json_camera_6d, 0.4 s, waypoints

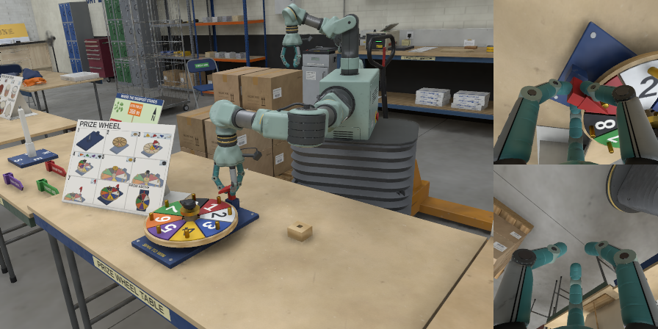R 230 -500 2070, 6 94 35, -52 33 -79, 30, tips 0 -23 147, 20 12 147, -20 12 147. L -48 79 1288, 6 93 35, 29 32 -90, 14, tips 0 16 144, 12 -7 143, -14 -8 144. Base. Camera 1404, -6 -93 -35
{"right": {"position": [0.230, -0.500, 2.070], "rotation": [0.852, 0.131, -0.507, -0.520, 0.328, -0.789], "gripper": 0.030, "thumb": [0.000, -0.023, 0.147], "index": [0.020, 0.012, 0.147], "middle": [-0.020, 0.012, 0.147]}, "left": {"position": [-0.048, 0.079, 1.288], "rotation": [0.955, -0.156, 0.253, 0.291, 0.319, -0.902], "gripper": 0.014, "thumb": [0.000, 0.016, 0.144], "index": [0.012, -0.007, 0.143], "middle": [-0.014, -0.008, 0.144]}, "base": [0.000, 0.000, 0.000]}

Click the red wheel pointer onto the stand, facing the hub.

{"right": {"position": [0.230, -0.500, 2.071], "rotation": [0.852, 0.139, -0.505, -0.520, 0.327, -0.789], "gripper": 0.030, "thumb": [0.000, -0.023, 0.147], "index": [0.020, 0.011, 0.147], "middle": [-0.020, 0.011, 0.147]}, "left": {"position": [-0.048, 0.074, 1.286], "rotation": [0.956, -0.153, 0.251, 0.288, 0.318, -0.903], "gripper": 0.011, "thumb": [0.000, 0.016, 0.144], "index": [0.013, -0.007, 0.144], "middle": [-0.014, -0.009, 0.144]}, "base": [0.000, 0.000, -0.001]}
